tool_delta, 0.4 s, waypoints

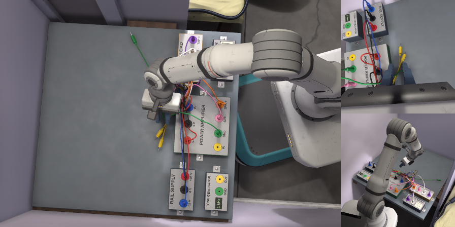R -33 1306 108, 1 87 -49, -98 10 15, 21. Base. Camera 1427, -1 100 10, 100 1 0

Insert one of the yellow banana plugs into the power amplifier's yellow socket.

R489510517499502500500 B500500500
